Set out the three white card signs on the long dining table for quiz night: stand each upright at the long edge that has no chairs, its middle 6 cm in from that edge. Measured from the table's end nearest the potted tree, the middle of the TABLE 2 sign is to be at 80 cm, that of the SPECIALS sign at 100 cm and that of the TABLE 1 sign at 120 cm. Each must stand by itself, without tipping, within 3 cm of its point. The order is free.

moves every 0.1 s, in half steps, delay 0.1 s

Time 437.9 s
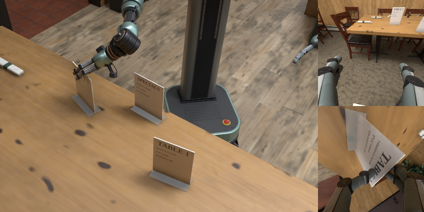C544 R433733535428569509450458424023t500501640i512541647m488541647e480684608 L668741566459547422413505548126t500575645i512426647m488426647e679683683

Ri500488501m500488501
Ri500486500m500486500
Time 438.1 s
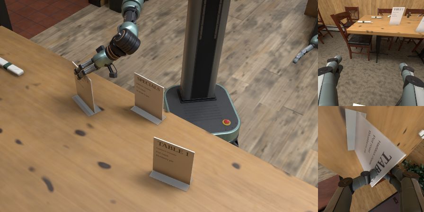C544 R433733535428569509450458424009t500505637i512531648m488531648e480684608 L668741566459547422413505548126t500575645i512426647m488426647e679683683

Ri500486499m500486499
Ri500486498m500486498
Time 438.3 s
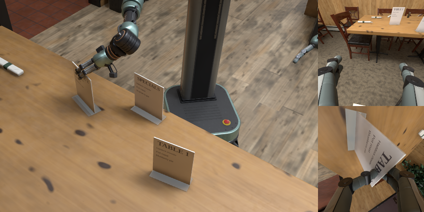C544 R433733535428569509450458424001t500506636i512524648m488524648e480684608 L668741566459547422413505548126t500575645i512426647m488426647e679683683

Ri500485497m500485497
Rt500505494i500485496m500484496
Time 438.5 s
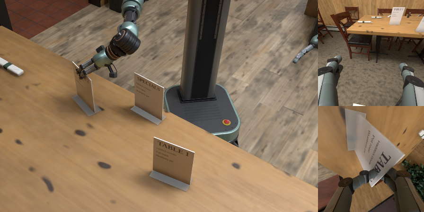C544 R433733535428569509450458424000t500504637i512519649m488519649e480684608 L668741566459547422413505548126t500575645i512426647m488426647e679683683

Rm500486496
Rt500509492i500487496
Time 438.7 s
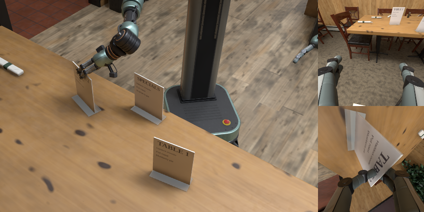C544 R433732535428569509450458424000t500503638i512517649m488517649e480684608 L668741566459547422413505548126t500575645i512426647m488426647e679682683

Rt500511491
R500504500t500513493
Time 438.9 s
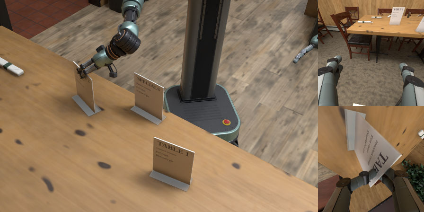C544 R433732535428569509450457424000t500503636i512515648m488515649e480684608 L668741566459547422413505548126t500575645i512426647m488426647e679683683

R508488506
R518470513500498500500
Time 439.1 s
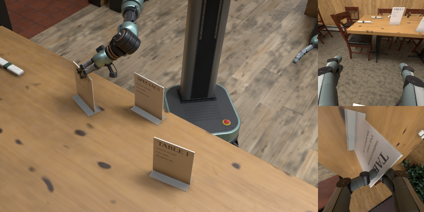C544 R433732535428569509450457424000t500504635i512515648m488515649e480684608 L668741566459547422413505548126t500575645i512426647m488426647e679683683

R537464529500490500500
R554472543500482500500
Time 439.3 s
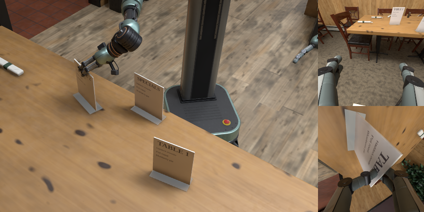C544 R435729537428569508451458424000t500505636i512516649m488516649e478684611 L668741565459547422413505548126t500575645i512426647m488426647e679683683

R559486548500474500500
R557498546502470499500m500487495
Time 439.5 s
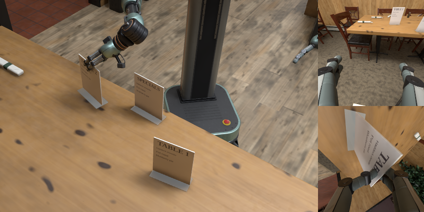C544 R441726541427569503456457421000t500506636i512516649m488516649e476685618 L668741565459547422413505548126t500575645i512426647m488426647e679683683

R554510543502474499500
R551518540500482500500
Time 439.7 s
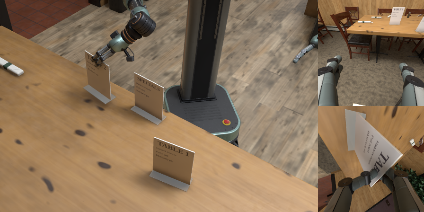C544 R448725546428569495465458416000t500505636i512516649m488516649e474686626 L668741566459547422413505548126t500575645i512426647m488426647e679683683

R537524527500490500500
R521528517
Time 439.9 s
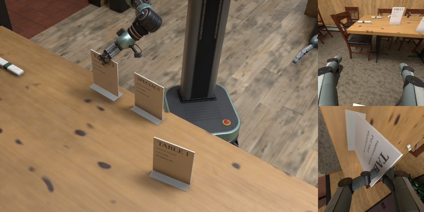C544 R454726551428569490472458414000t500505636i512516649m488517649e475688633 L668741566459547422413505548126t500575645i512426647m488426647e679682683

R508520506
hold
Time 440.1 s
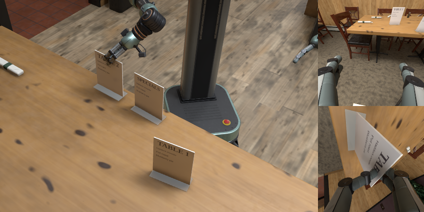C544 R457729553428569488474458413000t500505636i512516649m488517649e478690636 L668741566459547422413505548126t500575645i512426647m488426647e679682683

hold
hold
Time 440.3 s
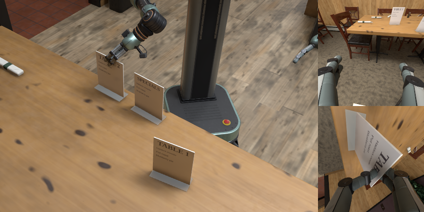C544 R457730553428569489473458413000t500505636i512516649m488517649e478690636 L668741566459547422413505548126t500575645i512426647m488426647e679682683

R497508497501502498500
R497516497501504496500
